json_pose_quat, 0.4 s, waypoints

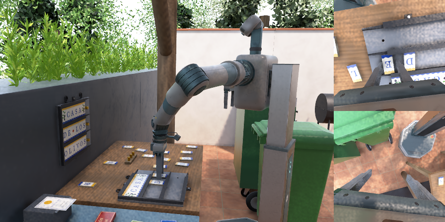R 345 -414 1036, 0 0 -100, 0 100 0, 128. L 312 544 826, 0 0 -100, -44 90 0, 47. Base. Camera -401 1556 1367, 55 -82 -18, -83 -56 1
{"right": {"position": [0.345, -0.414, 1.036], "rotation": [0.001, 0.001, 1.000, 0.002], "gripper": 0.128}, "left": {"position": [0.312, 0.544, 0.826], "rotation": [0.001, 0.223, -0.975, 0.002], "gripper": 0.047}, "base": [0.000, 0.000, 0.000]}

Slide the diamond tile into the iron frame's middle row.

{"right": {"position": [0.345, -0.415, 1.036], "rotation": [-0.001, 0.001, 1.000, 0.000]}, "left": {"position": [0.315, 0.541, 0.842], "rotation": [0.001, 0.219, -0.976, 0.001], "gripper": 0.046}, "base": [-0.001, 0.000, 0.000]}
